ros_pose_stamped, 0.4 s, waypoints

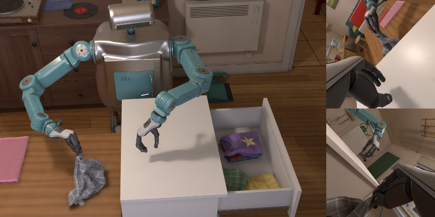R 590 -241 215, 47 49 -74, 38 64 66, 0, tips 15 38 125, 21 50 126, 4 48 126. L 640 70 273, 18 17 -97, -17 98 14, 30, tips 15 -24 125, 21 -70 125, 4 -69 125. Base. Camera 1961 87 1600, -76 2 -65, 5 100 -2
right_pose: {position: {x: 0.5898, y: -0.2409, z: 0.2148}, orientation: {x: 0.275, y: 0.891, z: 0.323, w: 0.163}}
right_gripper: {position: 0.0000}
right_thumb: {thumb_x: 0.0152, thumb_y: 0.0384, thumb_z: 0.1253}
right_index: {index_x: 0.0214, index_y: 0.0504, index_z: 0.1257}
right_middle: {middle_x: 0.0035, middle_y: 0.0477, middle_z: 0.1259}
left_pose: {position: {x: 0.6396, y: 0.0697, z: 0.2727}, orientation: {x: -0.080, y: 0.989, z: 0.077, w: 0.098}}
left_gripper: {position: 0.0303}
left_thumb: {thumb_x: 0.0150, thumb_y: -0.0241, thumb_z: 0.1245}
left_index: {index_x: 0.0211, index_y: -0.0696, index_z: 0.1252}
left_middle: {middle_x: 0.0039, middle_y: -0.0692, middle_z: 0.1253}
base: {forward: 0.0000, left: 0.0000, turn_left: 0.000}

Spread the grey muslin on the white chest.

right_pose: {position: {x: 0.5871, y: -0.2333, z: 0.2761}, orientation: {x: 0.347, y: 0.867, z: 0.312, w: 0.175}}
right_thumb: {thumb_x: 0.0160, thumb_y: 0.0479, thumb_z: 0.1226}
right_index: {index_x: 0.0205, index_y: 0.0438, index_z: 0.1238}
right_middle: {middle_x: 0.0040, middle_y: 0.0445, middle_z: 0.1243}
left_pose: {position: {x: 0.6395, y: 0.0696, z: 0.2728}, orientation: {x: -0.080, y: 0.989, z: 0.077, w: 0.099}}
left_gripper: {position: 0.0308}
left_thumb: {thumb_x: 0.0149, thumb_y: -0.0234, thumb_z: 0.1240}
left_index: {index_x: 0.0212, index_y: -0.0701, index_z: 0.1254}
left_middle: {middle_x: 0.0039, middle_y: -0.0693, middle_z: 0.1252}
base: {forward: 0.0000, left: 0.0002, turn_left: 0.000}
